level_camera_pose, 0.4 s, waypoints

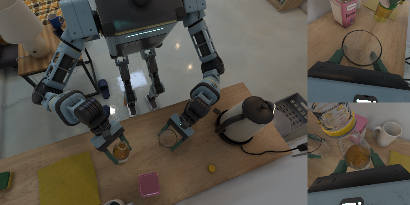R -108 661 115, 48 68 -56, -63 -17 -75, 60. L 73 748 188, -61 58 -54, -65 1 76, 75. Camera 792, 2 89 45, 100 -2 0
R473665279548568444437483425060 L518687297439558446435501576075

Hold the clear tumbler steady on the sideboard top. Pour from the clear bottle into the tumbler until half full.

R484665280547575453460471413050 L518687297439558446435501576065
